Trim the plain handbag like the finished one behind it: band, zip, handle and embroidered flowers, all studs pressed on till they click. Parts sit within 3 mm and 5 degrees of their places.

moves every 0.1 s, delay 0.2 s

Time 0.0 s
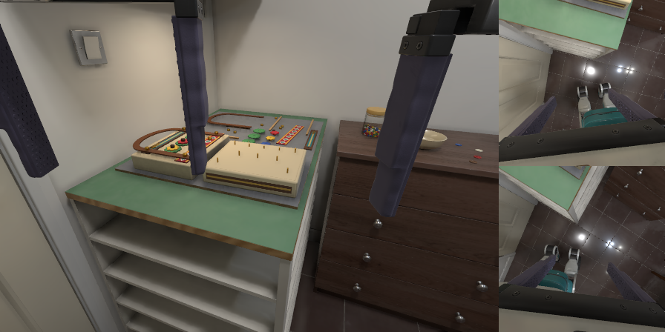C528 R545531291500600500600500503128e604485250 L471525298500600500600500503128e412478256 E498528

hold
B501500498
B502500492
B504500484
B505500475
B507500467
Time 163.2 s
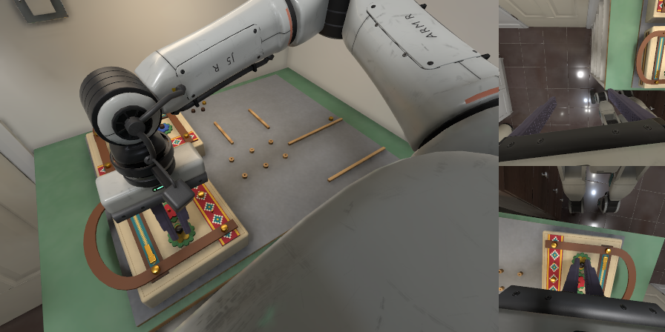C548 R468601301500600500415500447012e530519340 L392562240500600500575500566128e390502165 E459548

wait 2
R500501501499500499500
R500502501
R500503501
R500503500
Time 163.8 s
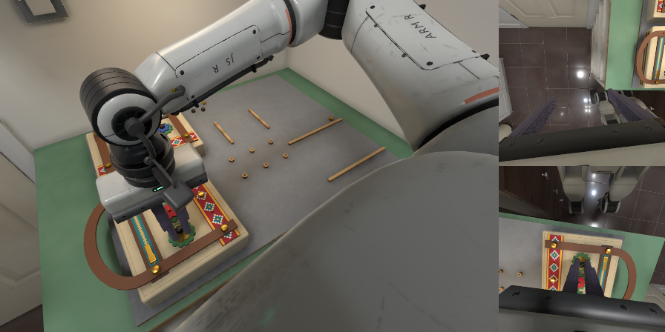C548 R468601301501600499415500447012e530519340 L392562240500600500575500566128e390502165 E459548

R500504500
R500504500
R500503500
hold
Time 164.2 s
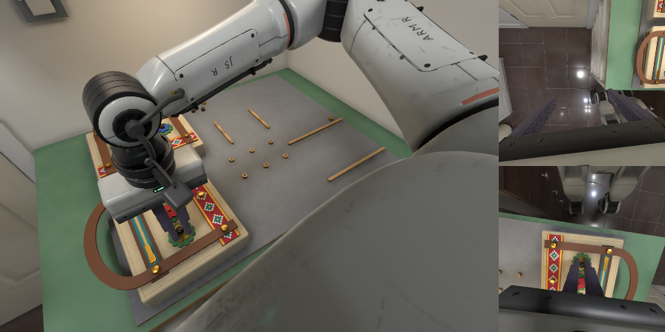C548 R468603301501600499415500447012e530520341 L392562240500600500575500566128e390502165 E459548

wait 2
R501504500
R501508500
R501511500
R501514500
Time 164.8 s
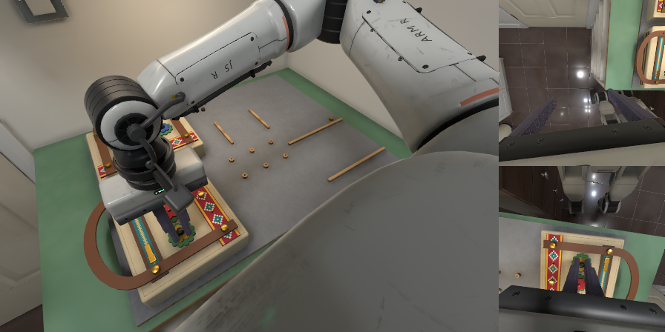C548 R468604302500600499415500447012e530520341 L392562240500600500575500566128e390502165 E459548

hold
hold
hold
hold
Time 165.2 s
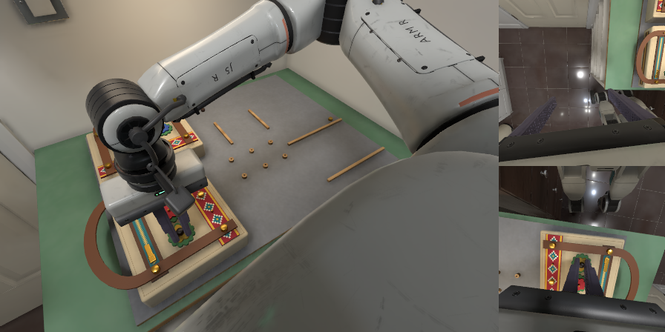C548 R468604302500600500415500447012e530521341 L392563240500600500575500566128e390502166 E459548

R501507500
R501501500499500499510
R501500500
hold
hold
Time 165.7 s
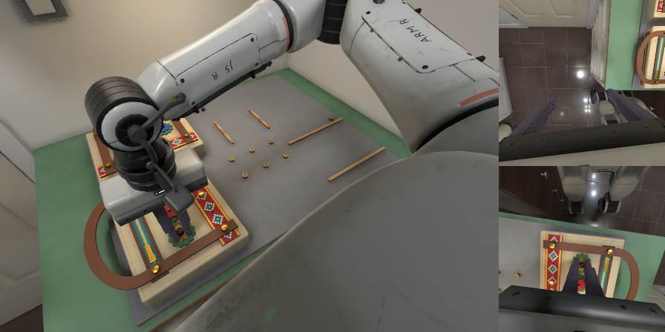C548 R468604301501600499415500447012e530520340 L392562240500600500575500566128e391501165 E459548

hold
R500499500
R500498500
R500492501
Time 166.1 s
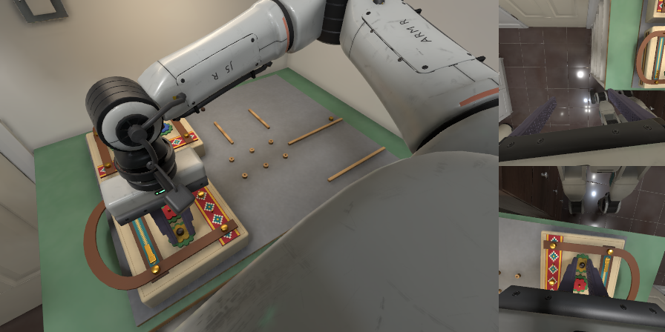C548 R468604301501600499415500447022e530520341 L392562240500600500575500566128e390501165 E459548

R503486503500500500504
R514487516
R526492529e540496506
R534496536
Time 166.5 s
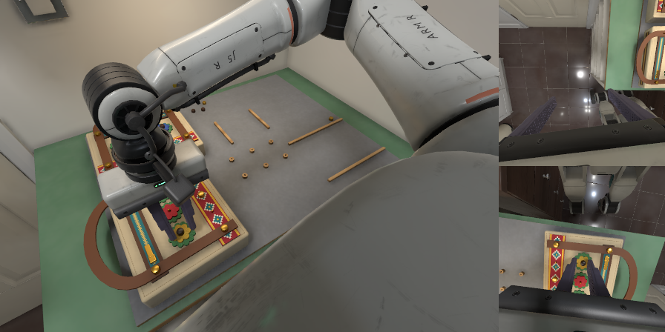C548 R471599305501600499415500447026e535519341 L392562240500600500575500566128e391501165 E459548

R535499538
R535501538
R535502538
R535503539
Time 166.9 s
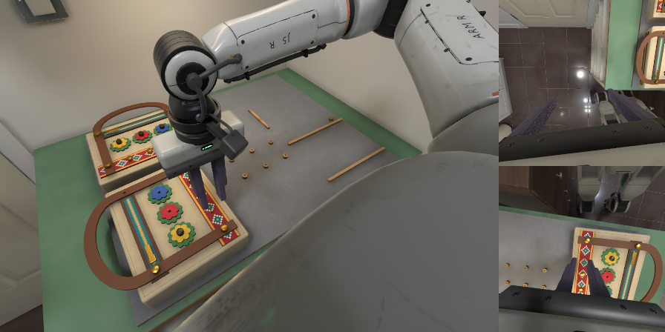C548 R486598320500600499415500447026e557521342 L392563240500600500575500566128e390502165 E459548

R535504539
R535505538
R535505538e534508488
R535505538e531505487
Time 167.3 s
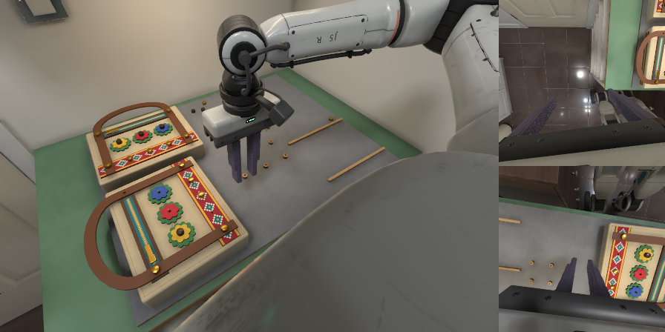C548 R501600337500600499415500447026e576526338 L392563240500600500575500566128e390502165 E459548

R534505538501500500500
R534505538
R535505538
R535505538
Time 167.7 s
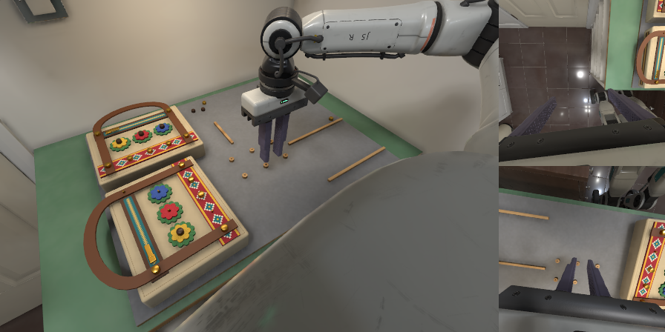C548 R517602354500600499415499447026e588529332 L392562240500600500575500566128e390502165 E459548

R535505538
R535505538
R535506538
R534506538
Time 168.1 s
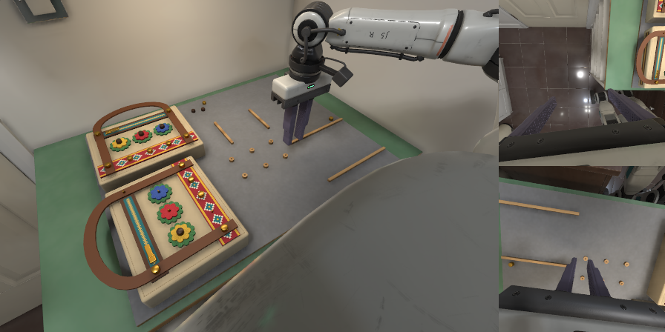C548 R533604370500600499415499447026e594532329 L392562240500600500575500566128e390502165 E459548

R534505538
R535505538501500500500
R535505538e494498503
R534505538e489496507
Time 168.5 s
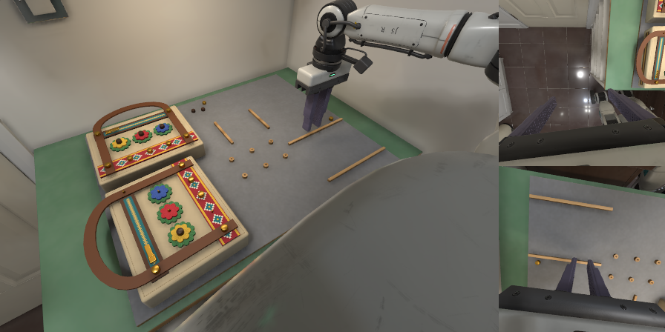C548 R548607387500600499415499447026e594533329 L392562240500600500575500566128e390502165 E459548

R533504538e484497511
R530506534
R525507528
R515509518
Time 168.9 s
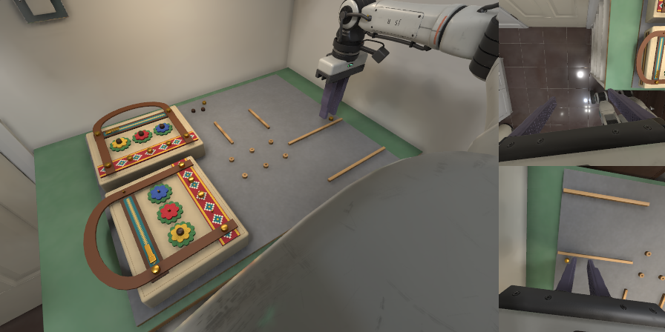C548 R563609403500600499415499447026e588532333 L392562240500600500575500566128e390501165 E459548

R506510508
R501507502
R499503501
hold
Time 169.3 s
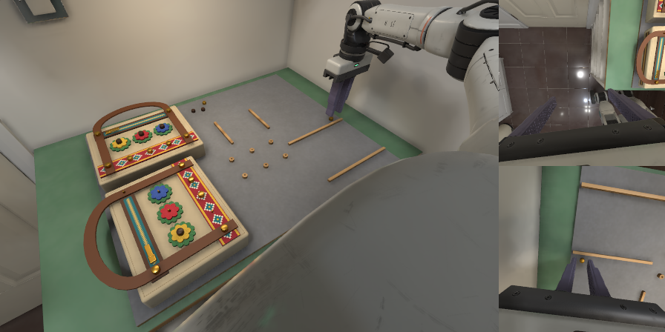C548 R567613407500600499415500447026e584533335 L392562240500600500575500566128e390502165 E459548

hold
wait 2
R500504499
R500509499
R499511499
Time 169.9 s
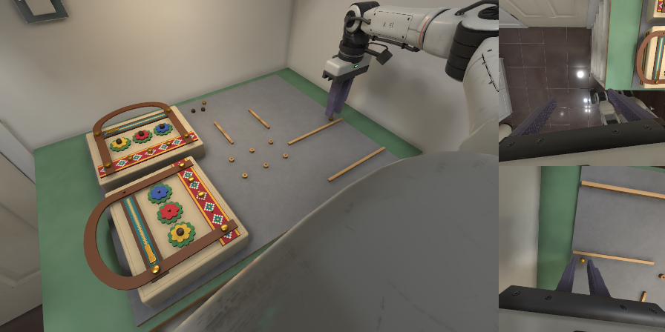C548 R567613407500600500415500447026e584533335 L392562240500600500575500566128e390501165 E459548

R499511500
R499508500
R500504500
R500502500
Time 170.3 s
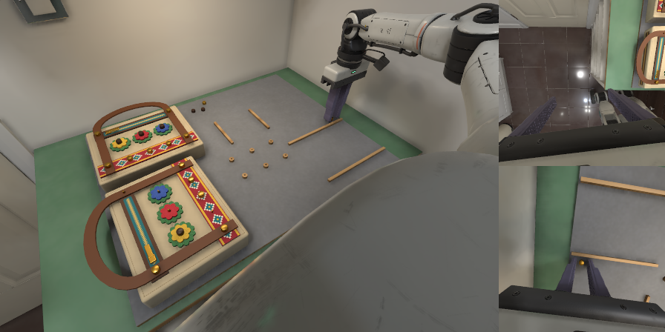C548 R567618407500600500415500447026e583535336 L392562240500600500575500566128e390502165 E459548

hold
hold
R500500500500500500474
hold
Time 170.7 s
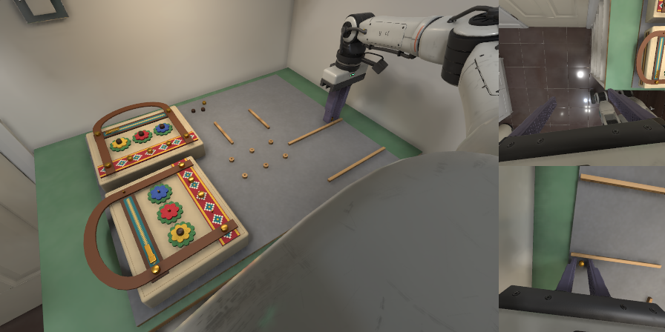C548 R567618407500600500415500447026e583535336 L392562240500600500575500566128e390501165 E459548

hold
hold
hold
hold
hold
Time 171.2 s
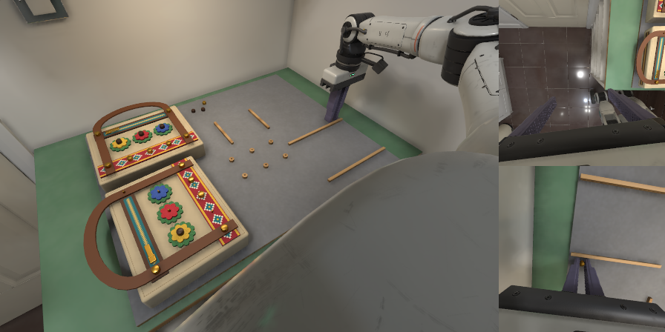C548 R567618407500600500415500447012e583535336 L392562240500600500575500566128e390502165 E459548

hold
R500491499
R497483496
R485483483
R472487469
R465490462
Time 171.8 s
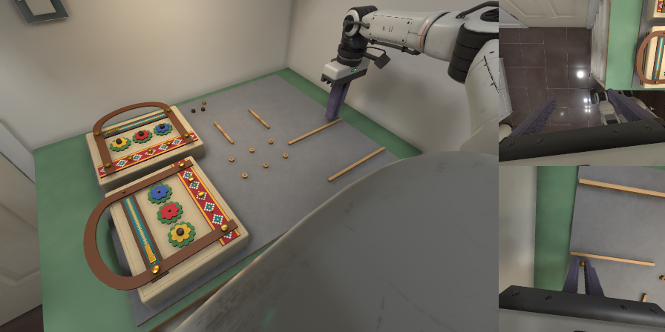C548 R564613404500600500415500447012e587533334 L392562240500600500575500566128e390501165 E459548

R464492460
R464494459
R463494459
R463493459
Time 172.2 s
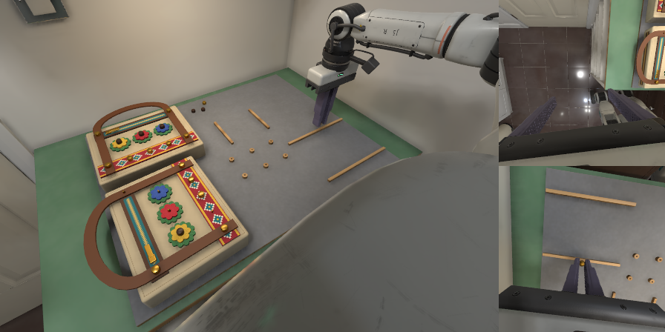C548 R548609387501600501415501447012e595533328 L392562240500600500575500566128e390501165 E459548

R463493460
R464494460e495495502
R464494459e493494505
R463493460e490494507
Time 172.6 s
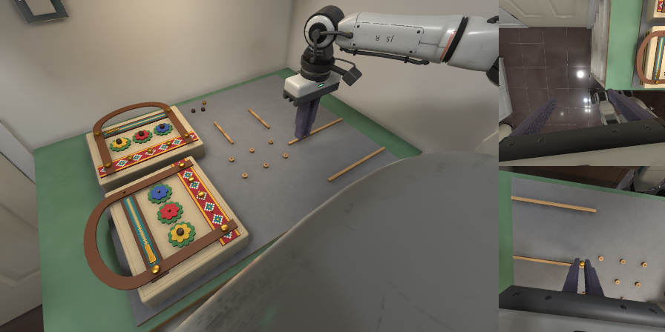C548 R532606370500600500415501447012e595532328 L392562240500600500575500566128e390501165 E459548

R464493460e484493510
R464493460e482492511
R464493460e479492512
R464493460e474490513
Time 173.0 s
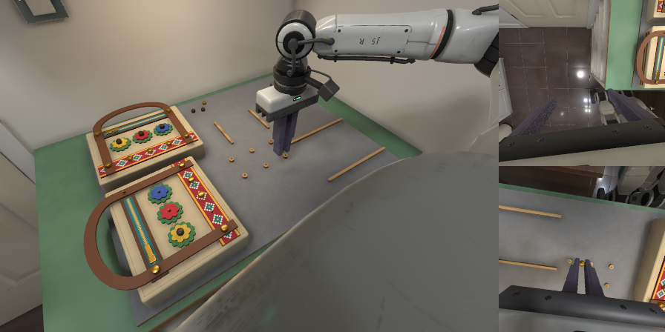C548 R516603352501600500415501447012e588529333 L392562240500600500575500566128e390501165 E459548

R464493460
R464493460
R464494460
R464494460
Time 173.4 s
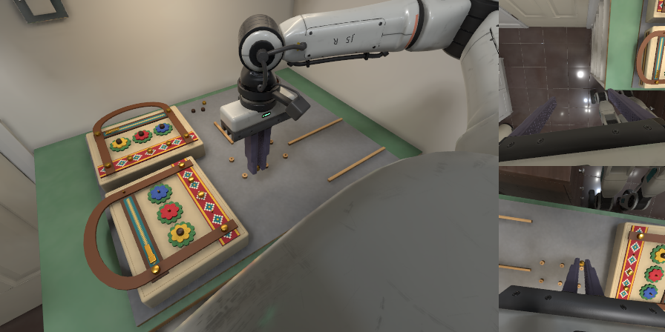C548 R500600335501600500415501447012e575524339 L392562240500600500575500566128e390501165 E459548

R464495461e454486507
R468499465
R475503472
R485506484
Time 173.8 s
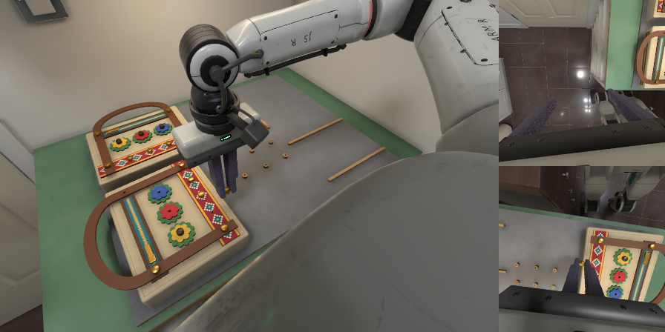C548 R485598318501600500415501447012e555519342 L392562240500600500575500566128e391501165 E459548

R495507495
R500506500
hold
hold
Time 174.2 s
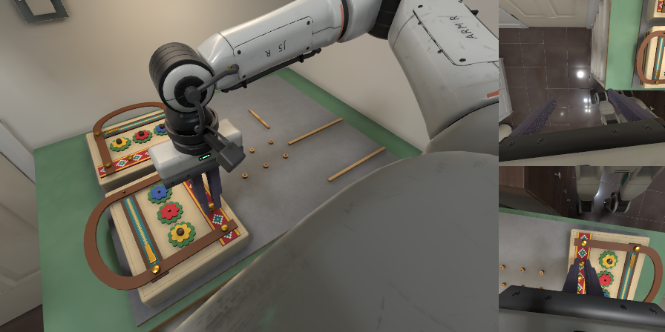C548 R481601314500600499415500447012e549520343 L392562240500600500575500566128e390501165 E459548

hold
R500500500
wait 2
R500501500
R499502500
R499505500499500499500
R500507500
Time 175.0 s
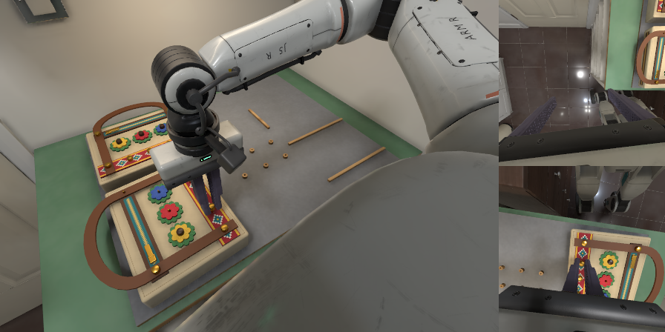C548 R481602314500600499415500447012e549520343 L392562240500600500575500566128e390502165 E459548

R500507501500500500500
R500506500
R500504500
hold
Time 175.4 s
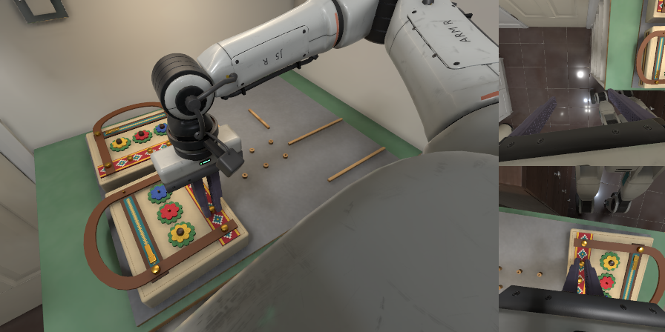C548 R481604314501600499415500447012e548522343 L392562240500600500575500566128e390502165 E459548

hold
hold
R500504500
R500508500
R500511500
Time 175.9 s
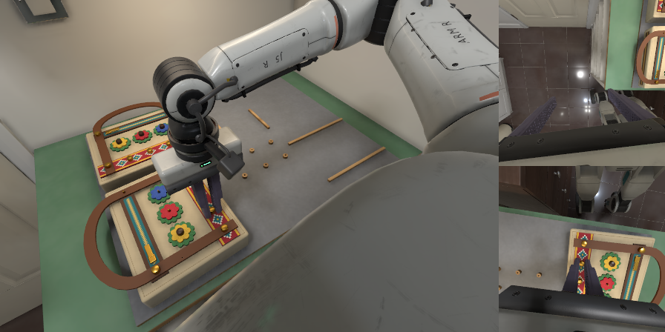C548 R481605314501600499415500447012e548522343 L392562240500600500575500566128e390502165 E459548

R500514500
R500515500
hold
hold
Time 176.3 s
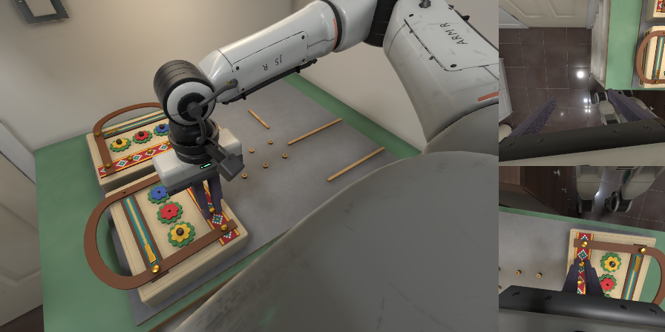C548 R481605315500600500415500447013e548523344 L392562240500600500575500566128e390502166 E459548

R500506500
R500501500499500500510
R500500500
hold
hold
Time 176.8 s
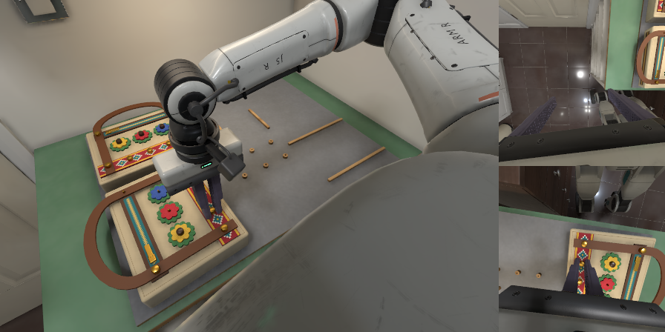C548 R481605314500600499415500447012e549522343 L392562240500600500575500566128e390501165 E459548

R500498500
R500492500
R499486504500500500503
R496484520502500501500
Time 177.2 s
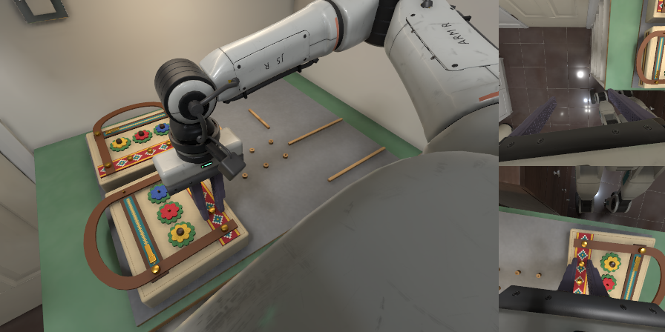C548 R481604314500600499415500447022e549522343 L392562240500600500575500566128e390501165 E459548

R493487537505500502500
R491492547506500504500e511497499
R490496552506500504500e509498499
R490498552506500504500e507502500
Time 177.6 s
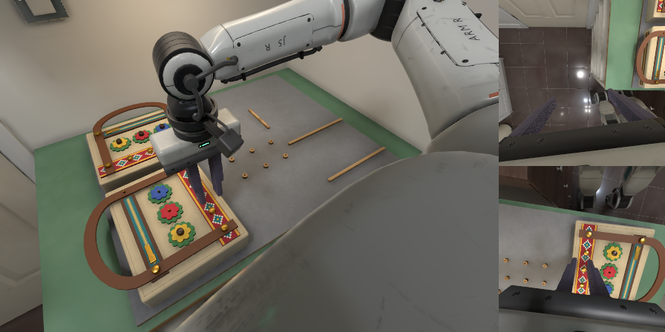C548 R479598325498600503415500447025e553520343 L392562240500600500575500566128e390501165 E459548

R489499552507500504500e503501500
R489499552507500504500
R490498552507500504500
R490498552507500504500
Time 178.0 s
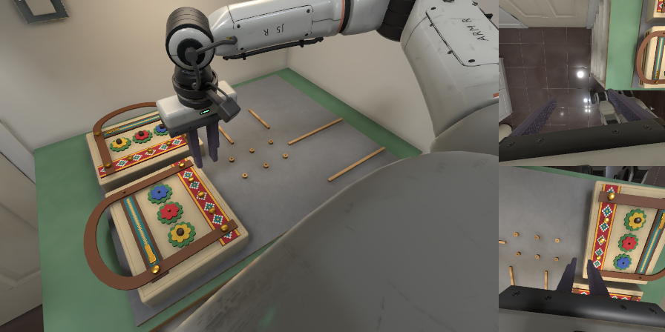C548 R475598348492599512415500447025e554521342 L392562240500600500575500566128e390502165 E459548

R490498552507500504500
R489499552507500505500
R489501552507500505500
R490505552507500504500
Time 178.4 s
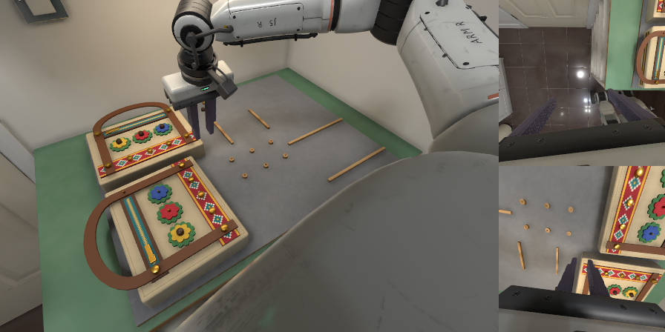C548 R471597371487597522415500447025e553523343 L392562240500600500575500566128e390502165 E459548

R490510550507500504500
R489513550507500504500
R489514549507500505500e481510501
R489515549507500505500
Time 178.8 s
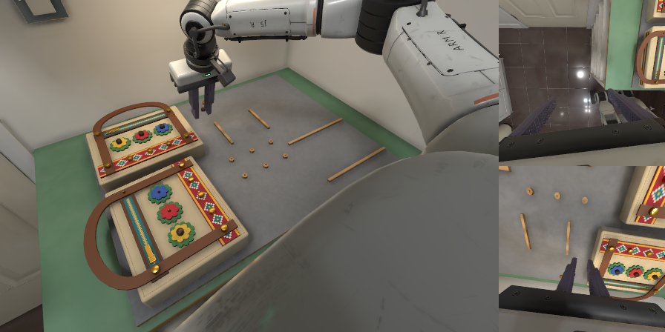C548 R467600394481593531415500447025e547528344 L392562240500600500575500566128e390502165 E459548

R490514549507500504500
R491514543506500504500
R492514535505500503500
R494513521503500502500
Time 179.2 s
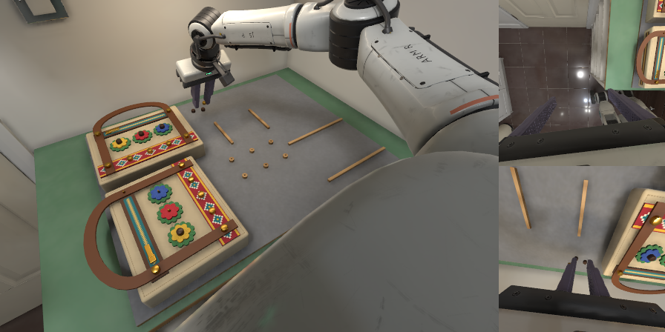C548 R463606415476589539415500447025e536534343 L392562240500600500575500566128e390501165 E459548

R496511508
R498507501
R499504500
hold
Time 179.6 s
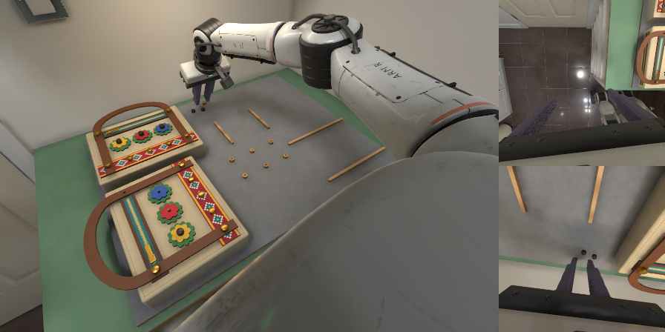C548 R461611423474587541415500447025e530539342 L392562240500600500575500566128e390501165 E459548

hold
hold
hold
R500504499500500500496
R500508498
